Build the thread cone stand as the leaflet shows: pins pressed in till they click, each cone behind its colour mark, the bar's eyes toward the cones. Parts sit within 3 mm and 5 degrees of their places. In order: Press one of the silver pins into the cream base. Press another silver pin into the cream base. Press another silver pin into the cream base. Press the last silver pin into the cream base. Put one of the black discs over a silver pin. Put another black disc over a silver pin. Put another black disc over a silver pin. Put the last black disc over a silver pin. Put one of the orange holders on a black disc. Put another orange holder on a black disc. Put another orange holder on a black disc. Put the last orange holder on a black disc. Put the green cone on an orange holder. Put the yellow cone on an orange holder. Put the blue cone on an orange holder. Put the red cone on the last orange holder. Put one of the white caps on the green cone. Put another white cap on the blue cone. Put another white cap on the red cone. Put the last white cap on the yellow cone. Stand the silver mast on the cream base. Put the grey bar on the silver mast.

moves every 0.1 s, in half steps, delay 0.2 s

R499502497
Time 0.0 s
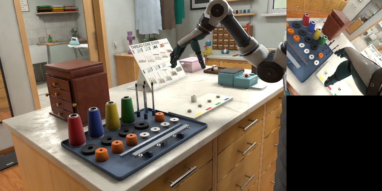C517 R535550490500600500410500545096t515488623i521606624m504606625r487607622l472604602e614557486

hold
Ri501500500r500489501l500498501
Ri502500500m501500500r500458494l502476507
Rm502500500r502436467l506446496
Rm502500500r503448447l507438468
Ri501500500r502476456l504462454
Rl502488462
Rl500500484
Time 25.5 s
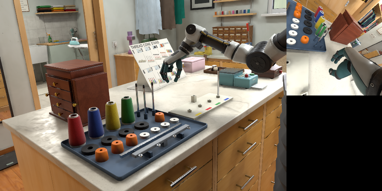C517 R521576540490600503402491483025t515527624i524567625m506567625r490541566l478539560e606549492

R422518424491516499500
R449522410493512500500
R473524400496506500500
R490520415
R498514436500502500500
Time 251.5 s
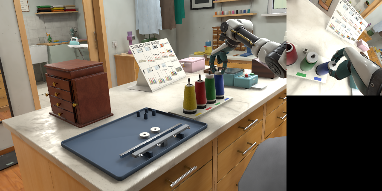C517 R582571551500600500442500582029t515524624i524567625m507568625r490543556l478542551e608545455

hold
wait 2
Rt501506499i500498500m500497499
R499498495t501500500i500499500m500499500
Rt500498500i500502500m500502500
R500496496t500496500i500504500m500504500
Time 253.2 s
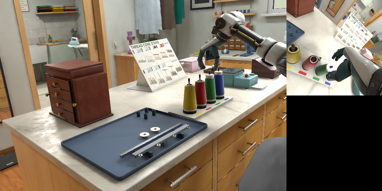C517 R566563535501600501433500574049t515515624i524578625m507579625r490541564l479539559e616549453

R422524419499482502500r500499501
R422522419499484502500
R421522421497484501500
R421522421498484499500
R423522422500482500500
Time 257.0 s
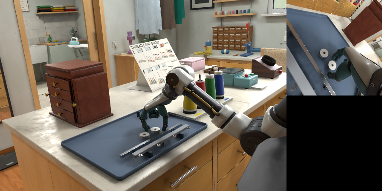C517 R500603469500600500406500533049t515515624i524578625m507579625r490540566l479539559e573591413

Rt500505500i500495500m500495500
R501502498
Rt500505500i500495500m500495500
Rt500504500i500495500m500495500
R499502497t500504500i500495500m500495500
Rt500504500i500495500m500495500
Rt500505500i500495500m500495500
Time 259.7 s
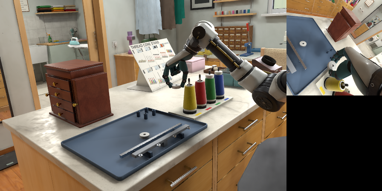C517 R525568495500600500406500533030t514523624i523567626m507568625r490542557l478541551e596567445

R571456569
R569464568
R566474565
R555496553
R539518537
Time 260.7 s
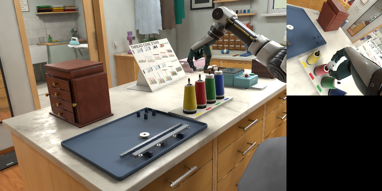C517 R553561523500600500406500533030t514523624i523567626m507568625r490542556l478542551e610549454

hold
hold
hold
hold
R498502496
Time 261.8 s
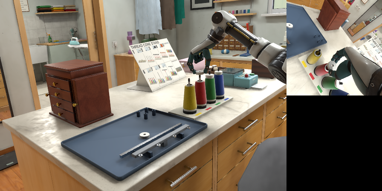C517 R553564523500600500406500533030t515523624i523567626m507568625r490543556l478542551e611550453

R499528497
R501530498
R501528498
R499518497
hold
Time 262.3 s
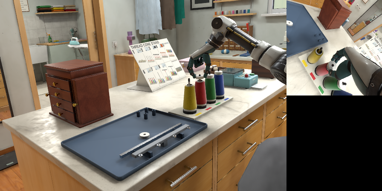C517 R553568523500600500406500533030t515523624i523567626m507568625r490543556l478542551e612552452

hold
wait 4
R499500497t501506499i500497499m500497499
Rt499500500i500499500m500499500
Rt500498500i500502500m500502500
R499496497t500496500i500504500m500504500
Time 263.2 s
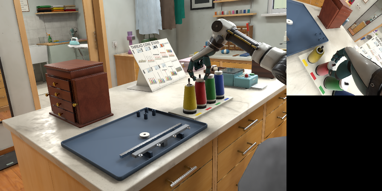C517 R553571523500600500406500533030t515523625i524568625m507568625r490543556l478542551e613552452

R498482496t500491500i500512500m500511500r500499502l500499501
R493464491r500498506l501498505
R479454481501498498500t500496500i500507500r500499504l500499504
R467452474501496498500r500497504l501498504
R463462472499496497500r500499505l500499504
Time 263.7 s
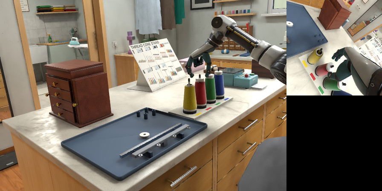C517 R552566522500600500406500533050t514514625i524579626m507578625r490541559l478540553e612551453

R470476476499496497500l501499504
R482490483i500499500
Rr500500502l501500502
Rt500501500l500500501
Rr500500501
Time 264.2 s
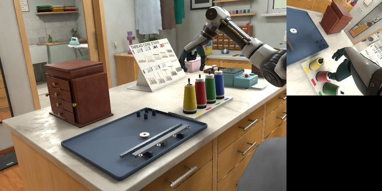C517 R545559517502600500405502530050t515514625i524579626m507579625r490540565l479539559e604552453

R499500497
B501503500
B502513500
B504528501
B507541502
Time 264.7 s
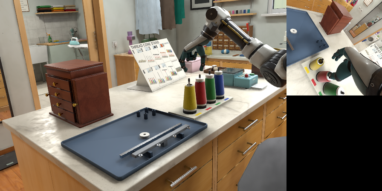C517 R545559516501600500405501530049t515515625i524579626m507579625r490540566l478539560e604552453

B509551502
B510558502
B510560502
B510557502
B509551501
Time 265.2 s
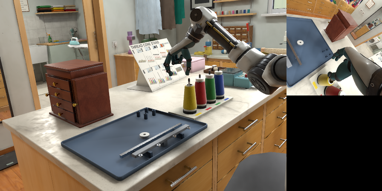C517 R525559497502600500404502529049t515515625i524578626m507579625r490540566l478539560e587552437

B507541501
B505530501
B503515501
hold
hold
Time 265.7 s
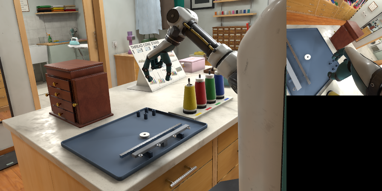C517 R505558480503600501404502529049t515515625i524578626m507579625r490540566l478539560e570551420

hold
hold
hold
hold
hold
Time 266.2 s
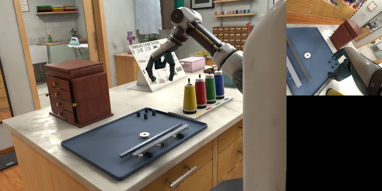C517 R509558481502600500404501529049t515515625i524578626m507579625r490540566l479539560e571550419

hold
hold
hold
R493520484
R481540470499498502500
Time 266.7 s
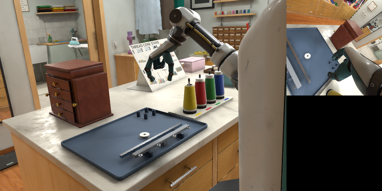C517 R508558481502600500404502529049t515515625i524578626m507579625r490540566l478539560e571550419

R469560454499496502500
R462572445499494502500
R459580439499494502500
R458582441501494503500
R462586443501494503500
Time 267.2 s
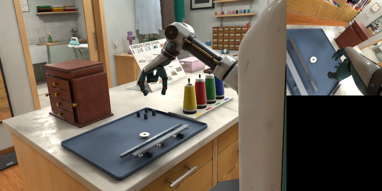C517 R501569473501600500404501527049t515515625i524578626m507579625r490540566l479539560e574557416

R468586451499494502500
R480576467
R491556483
R501532494
hold
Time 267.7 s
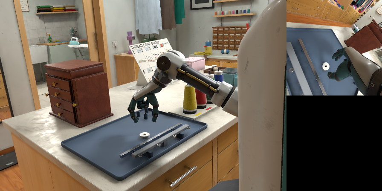C517 R491591459500600500402500522049t515515625i524578626m507579625r490540566l478539560e573571408

hold
hold
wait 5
R507504504
hold
R508504502
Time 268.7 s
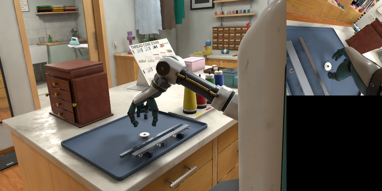C517 R491593459500600500402500522049t515515625i524578626m507579625r490540566l479539560e573573406

hold
hold
hold
R501516498
R499528497
R498540496
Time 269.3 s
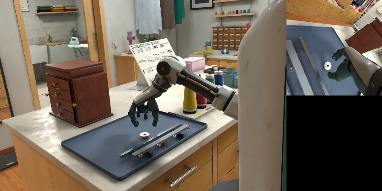C517 R491593459500600500402500522049t515515625i524578626m507579625r490540566l478539560e573573406

R500540500501500503500
R503538499
R504530500
hold
R504506500
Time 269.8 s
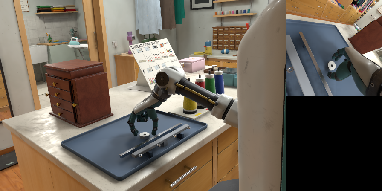C517 R490602459499600500402499522049t515515625i524578626m507579625r490540566l479539560e572576403

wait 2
R504504500t500505500i500494500m500495500
hold
R503506502i500494500m500495500
R503506502t500505500i500494500m500495500
Rt500505500i500494500m500495500
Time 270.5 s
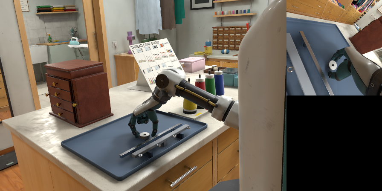C517 R490603459499600500402499522043t515517625i524574626m507576625r490540566l479539560e572577403

Rt500506500i500494500m500495500
Rt500507500i500494500m500495500
Rt500507499i500494499m500495500
Rt500502499i500499499m500495500
Rm500498500
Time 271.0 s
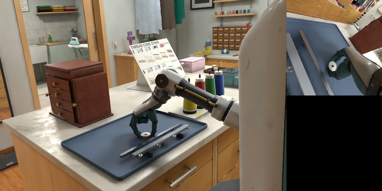C517 R490603459499600500402499522032t515520625i524566626m507568625r490540566l479539560e572577403

Rt501509499i499496499m500499499
R504502500t501514498i499493499m500498498r500500497l501501498
R504484500t501517497i499492499m499496498
R507462504i499492498m499495498r500500497l501500497
R522448518500506500500t502514497m499494498r500500497l500500497
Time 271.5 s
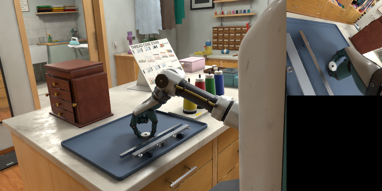C517 R490603459499600500402499522030t515521625i524565626m507567625r490540565l479539559e572577403

R540446535500514500500m500494498r500500497
R559442553500524500500r500500497l500500498
R571442565500528500500t501510498i499494498m500496499r500500497l501501498
R576442572500530500500l501501498
R578444573499530502500r500501498l500501498
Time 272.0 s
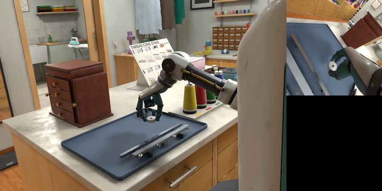C517 R498589467500600500406500533029t514522624i524565626m506567625r490540560l479540555e578568408

R576444572500530500500r500501498l500501498
R577446571500530500500
R575446570500530500500
R577444571500532500500i499493499r500501499l500501499
R575446570500532500500
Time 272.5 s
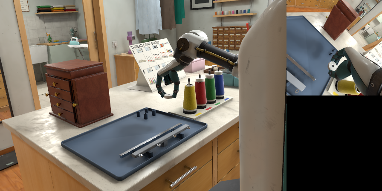C517 R517574486500600500418500557030t514521624i524565625m506567625r490541557l479541552e588552415

R575448570503530499500t502512498m500495498
R572458568503528499500t502513498i499492498r499502499
R566474562500526500500t502514497m500494498
R546500543500518500500
R526520522501510498500
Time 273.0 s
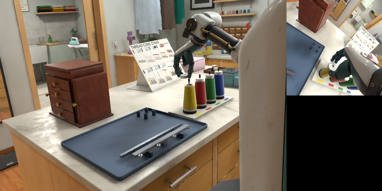C517 R535560504499600501436499577029t514522625i524565626m506566625r490543556l478542551e584545419

R513520510
R508512502
hold
R503504499
hold
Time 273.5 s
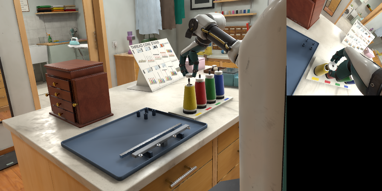C517 R539562508500600501442499581029t514522624i524565626m506566625r490543556l478542551e580545420

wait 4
R503504499
hold
hold
R500506500
R497508501
R499512502t503514497i498491497
R503512499
R505514499
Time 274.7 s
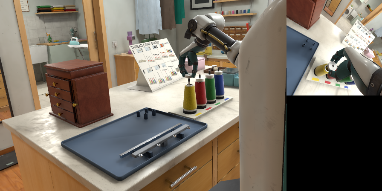C517 R538563509500600501442499581029t514522624i524565626m506566625r490543556l478542551e580545420

R504514500
R504522500t501510498i499493498m500497499
R503530499
R503534499
R504532500
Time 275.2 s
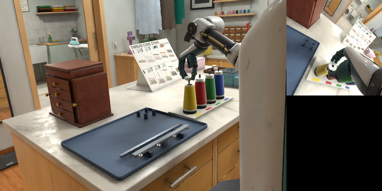C517 R538566509500600501442499581029t515521624i524565626m506566625r490543556l478542551e580546419

R504520500
hold
hold
hold
hold
